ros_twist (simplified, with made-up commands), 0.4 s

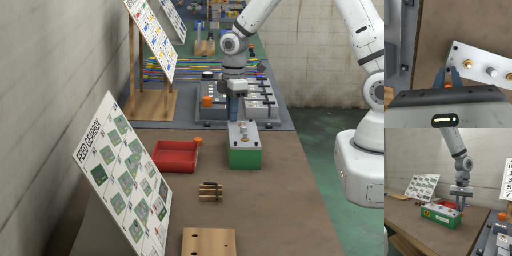R 470 -171 83, 0 0 -100, -46 89 0, 16. Base. Camera 408 1660 672, 9 -94 -33, -99 -10 1

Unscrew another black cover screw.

twist: {linear: {x: 0.000, y: 0.000, z: -0.002}, angular: {x: -0.02, y: 0.00, z: -0.61}}
gripper: {position: 0.000}
cmd_vel: {linear: {x: 0.000, y: 0.000}, angular: {z: 0.000}}
